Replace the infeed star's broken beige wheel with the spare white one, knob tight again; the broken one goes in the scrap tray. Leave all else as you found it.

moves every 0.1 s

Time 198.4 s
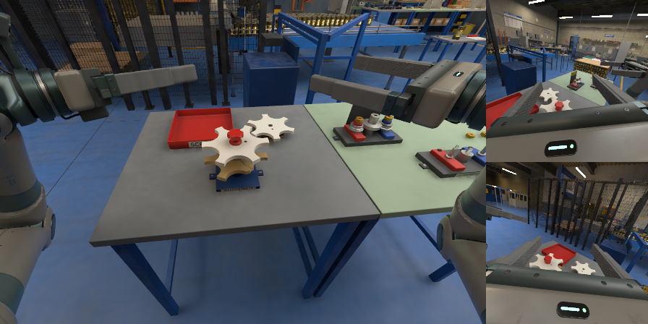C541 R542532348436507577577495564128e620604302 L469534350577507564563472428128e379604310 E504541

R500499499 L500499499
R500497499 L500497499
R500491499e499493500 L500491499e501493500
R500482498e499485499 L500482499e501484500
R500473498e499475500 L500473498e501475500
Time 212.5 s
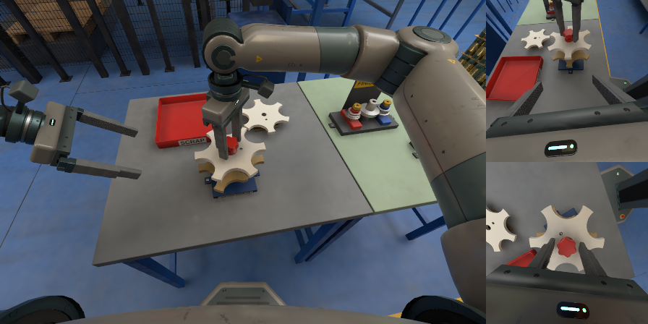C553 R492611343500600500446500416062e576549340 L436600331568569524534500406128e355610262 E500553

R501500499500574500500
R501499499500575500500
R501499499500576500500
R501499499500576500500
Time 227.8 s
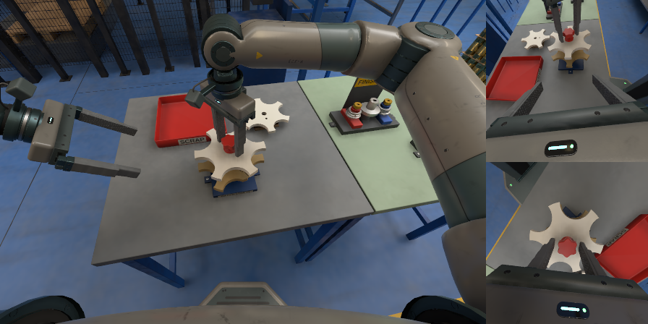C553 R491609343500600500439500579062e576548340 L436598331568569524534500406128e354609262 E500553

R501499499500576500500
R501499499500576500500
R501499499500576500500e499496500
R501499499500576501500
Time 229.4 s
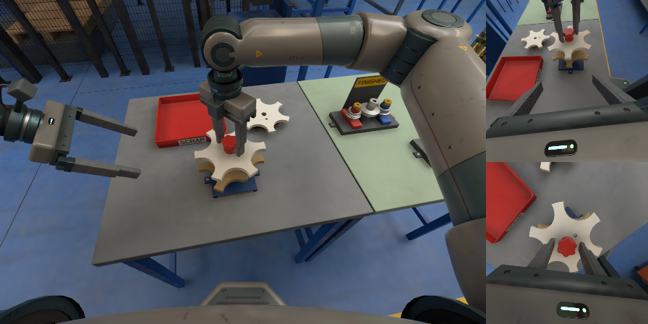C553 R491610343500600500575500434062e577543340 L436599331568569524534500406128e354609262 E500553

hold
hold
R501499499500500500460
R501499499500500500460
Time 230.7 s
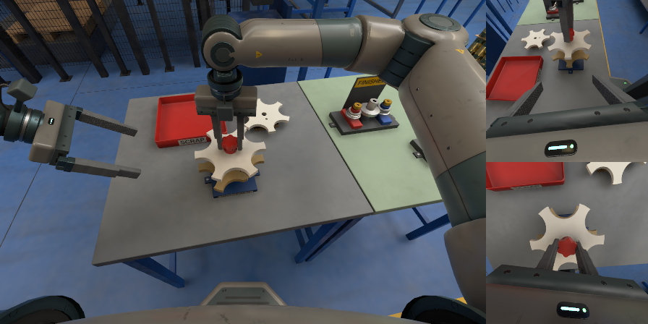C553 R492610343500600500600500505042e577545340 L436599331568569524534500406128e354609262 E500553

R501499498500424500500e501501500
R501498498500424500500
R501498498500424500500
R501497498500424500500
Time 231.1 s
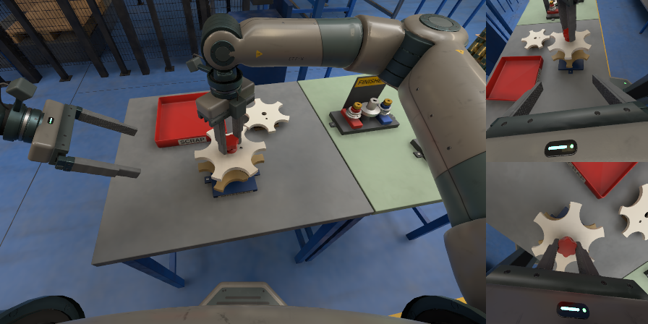C553 R492609343500600500564500577042e577545340 L436599331568569524534500406128e354609262 E500553

R502497498500424500500
R502497498500424500500
R502497499500424500500
R502497499500424500500
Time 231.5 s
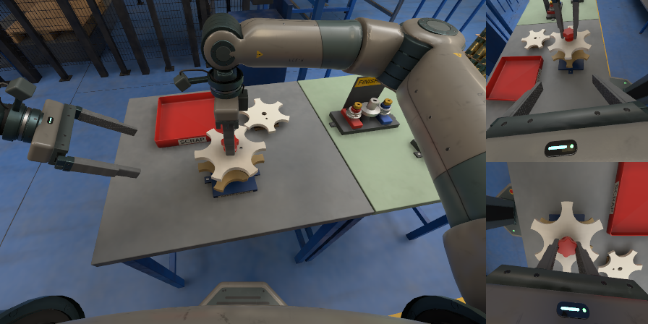C553 R492609343500600500486500599042e577546340 L436598330568569524534500406128e354609262 E500553

R502497499500424500500
R502497499500424500500
R502497499500424500500
R502497499500424500500
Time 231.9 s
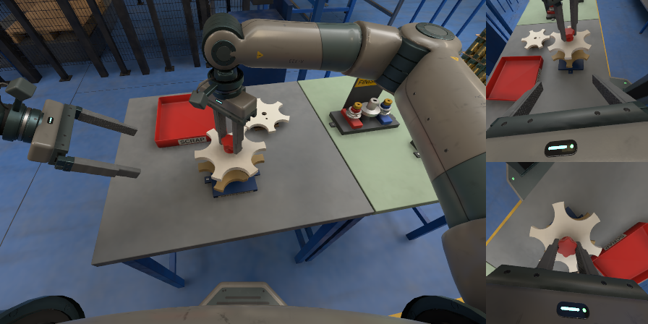C553 R492609343500600500417500556042e577548340 L436598330568569524534500406128e354609262 E500553

R502497499500424500500
R502497499500424500500
R502497499500424500500
R502497499501424500500
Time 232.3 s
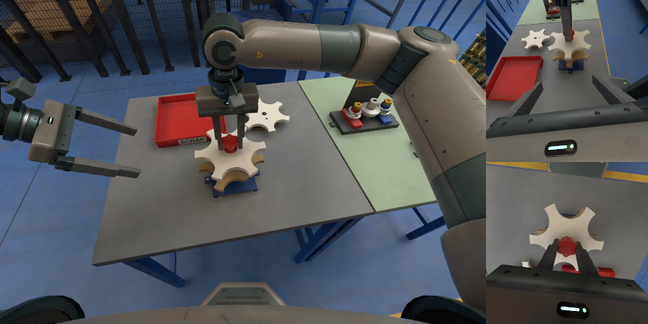C553 R492609343500600500403500477042e577549340 L436599330568569524534500406128e354609262 E500553

R502497499501424500500
R502497499501424500500e499498500
R502497499501425500500
R502497499501443500500
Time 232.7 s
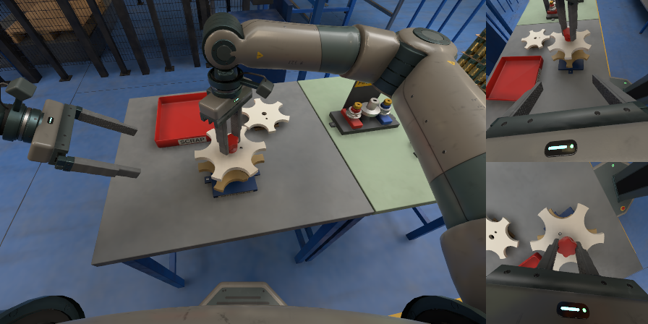C553 R492609343500600500451500413042e577550340 L436599330568569524534500406128e354609262 E500553

R502497499501465500500
hold
hold
hold
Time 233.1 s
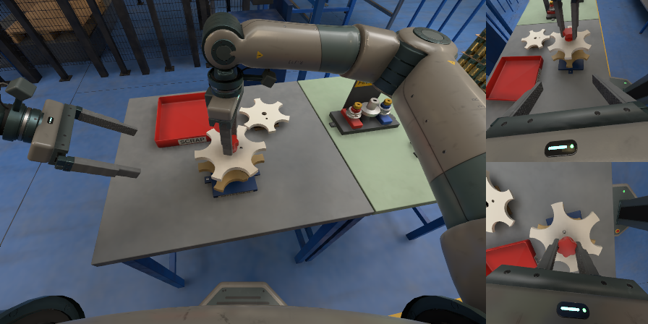C553 R492609343500600500480500402042e577550340 L436598330568569524534500406128e354609262 E500553

hold
R502497499501500500520
hold
R501497499
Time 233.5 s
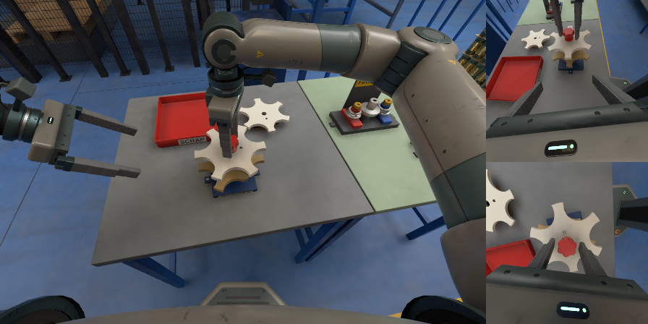C553 R492608343500600500480500402062e577549340 L436598331568569524533500406128e354609262 E500553

R500499499500501500500
R500500499500509500500
R500501499500530500500
R501501499500552500500
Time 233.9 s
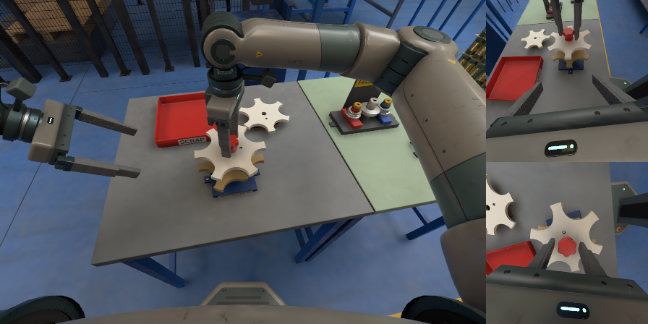C553 R492608343500600500471500404062e576549340 L436599331568569524533500406128e354609262 E500553

R501501498500567500500
R501500499500573501500
R501500499500575501500
R501499499500576501500
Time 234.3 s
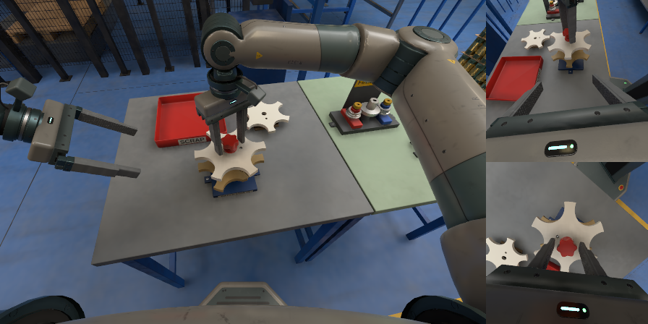C553 R491609343500600500414500450062e576549340 L436598331568569524534500406128e354609262 E500553

R501499499500576500500
R501499499500576500500
R501499499500576500500
R501499499500576501500
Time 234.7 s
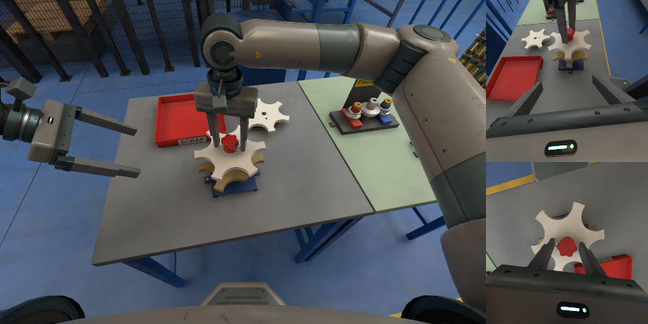C553 R491609343500600500405500530062e576549340 L436598331568569524534500406128e354609262 E500553

R501499499500576501500e500496500
R502499499500576501500
R502499499500576500500
R501500498500576500500
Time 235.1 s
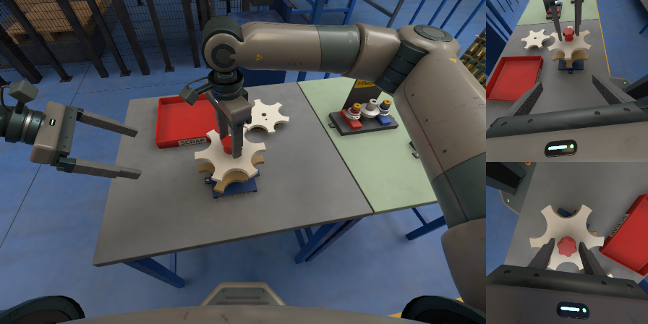C553 R492610343500600500458500591062e576549340 L436600331568569524533500406128e354610261 E500553

R501499499500576500500
R500499499500576501500e500495499
R501499499500576501500
R501499499500576501500
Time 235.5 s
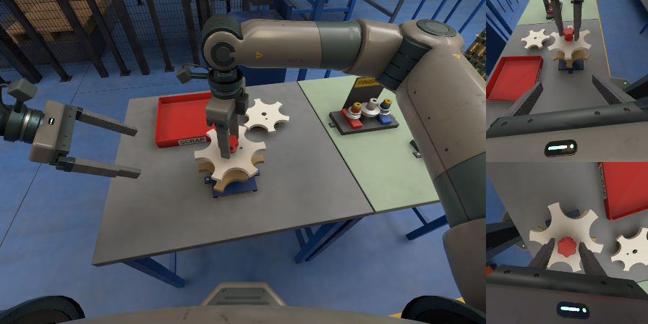C553 R491609343500600500539500592062e577546340 L436598331568569524534500406128e354609262 E500553

R501498499500576500500
R501498499500576500500
R501499498500576500500
R501499499500576500500
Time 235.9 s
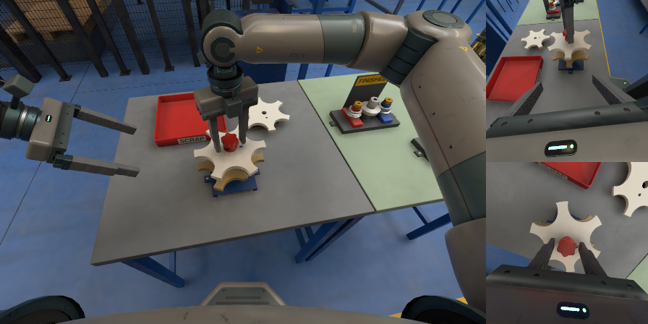C553 R491608343500600500594500533062e577543340 L436597331568569524534500406128e354608263 E500553

R501499499500576500500
R501499499500576500500
R501499499500570500500
R501499499500550500500
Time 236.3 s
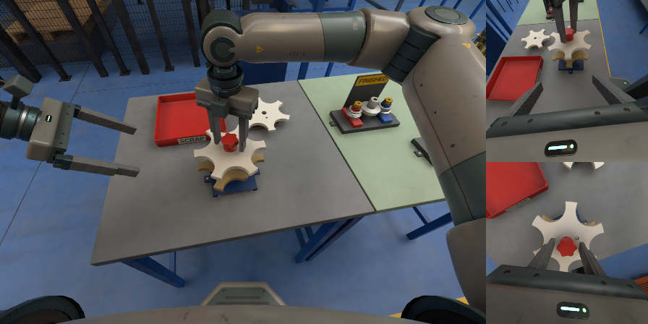C553 R491608343500600500589500454062e577542340 L436597331568569524534500406128e354608263 E500553

R501499499500528500500
hold
hold
hold
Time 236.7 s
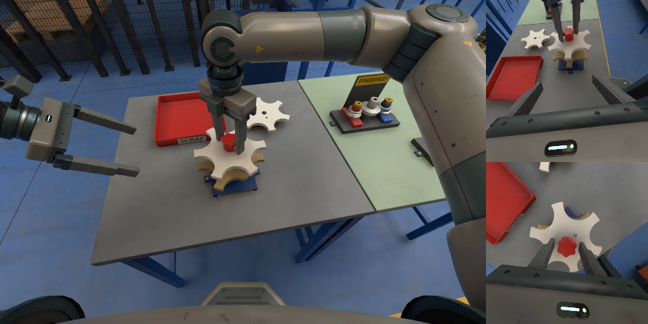C553 R491608343500600500575500434062e577541340 L436597331568569524534500406128e354608263 E500553

R501499498500500500460
R501499498500500500460
R501499498500500500460
R501499498500500500490
R501499498500500500490
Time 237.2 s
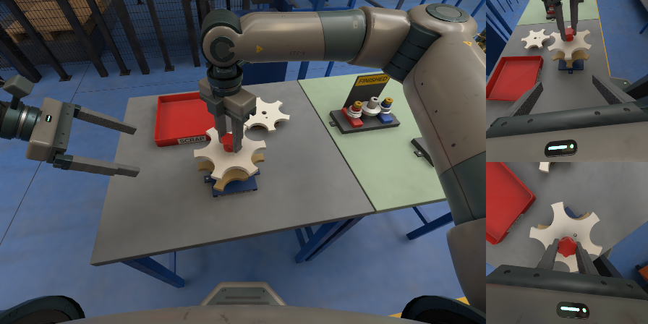C553 R491608343500600500575500433042e577541340 L436597331568569524534500406128e354608263 E500553

R501499498500485500490
R501499498500463500500
R501499498500442500500
R502499498500431500500
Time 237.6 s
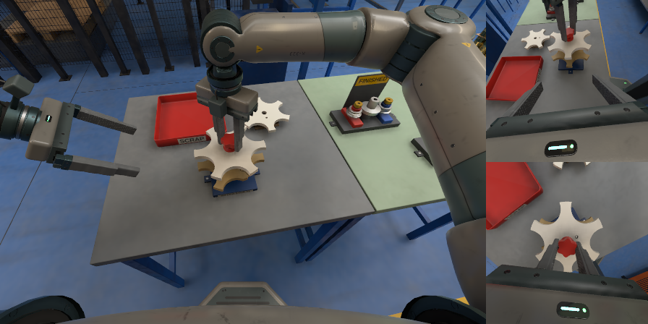C553 R491608343500600500591500458042e576542340 L436597330568569524534500406128e354608263 E500553

R502499498500426500500
R502499498500424500500
R502499498500423500500
R502499498500423500500
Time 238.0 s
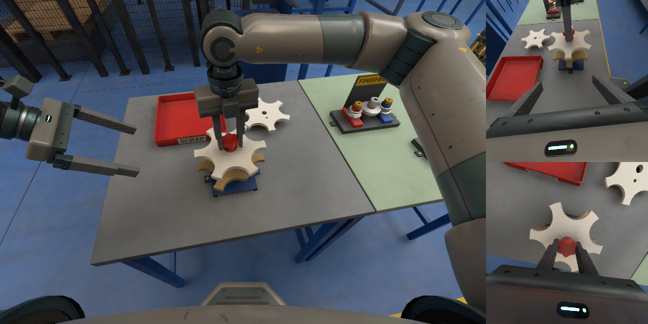C553 R492608343500600500593500537042e577544340 L436597330568569524534500406128e354608263 E500553

R502498498500423500500
R502498498500423500500
R502497498500423500500
R502497498500423500500e500501500
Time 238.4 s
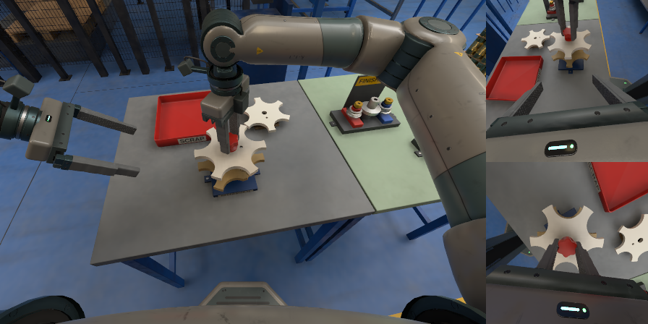C553 R492607343500600500535500593042e577546340 L436597330568569524534500406128e354608263 E500553

R502497498500423500500
R502497498500423500500
R502497498500424500500
R502497498500424500500
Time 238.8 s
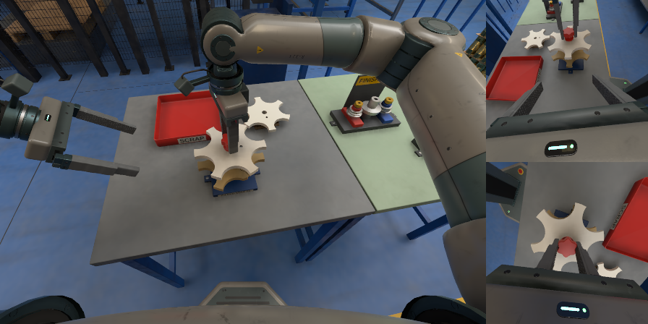C553 R492607343500600500455500589042e577546340 L436597330568569524533500406128e354608263 E500553

R502497498500423500500
R502497498500423500500
R502497498500423500500
R502497498500423500500
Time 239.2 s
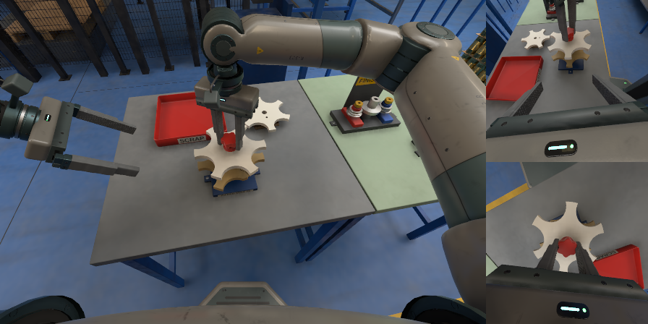C553 R492607343500600500404500527042e577548340 L436597330568569524534500406128e354608263 E500553

R502497498500423500500
R502497498500423500500
R502497498500423500500e500499500
R502497498501424500500
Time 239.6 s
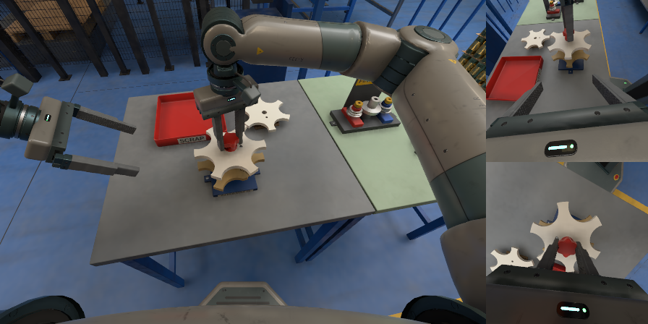C553 R492607343500600500415500447042e576549340 L436597330568569524534500406128e354608263 E500553

R502497498501424500500
R501497499501434500500
R501498499500455499500
hold
